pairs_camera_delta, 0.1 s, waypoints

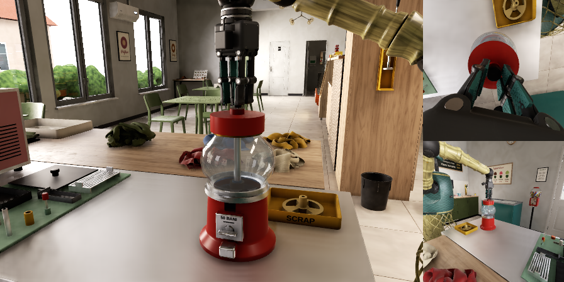R 55 -99 669, 2 97 24, 69 16 -70, 27. Base. Camera 415, -2 -97 -24

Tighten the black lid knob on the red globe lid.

position x=+0 y=+0 z=-1 rotation rx=+1.0 ry=+47.5 rz=+11.8 grip=-11 | base forward=+0 left=+0 turn_left=+0.0
